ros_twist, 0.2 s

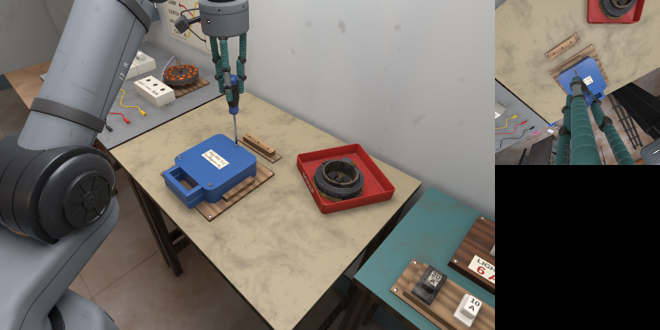R 676 39 235, -2 -1 -100, -18 -98 1, 36. Base. Camera 106 -282 594, 65 33 -68, 42 -91 -4

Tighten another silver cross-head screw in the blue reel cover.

twist: {linear: {x: -0.017, y: 0.000, z: -0.001}, angular: {x: 0.01, y: -0.01, z: 2.13}}
gripper: {position: 0.000}
cmd_vel: {linear: {x: 0.000, y: 0.000}, angular: {z: 0.00}}
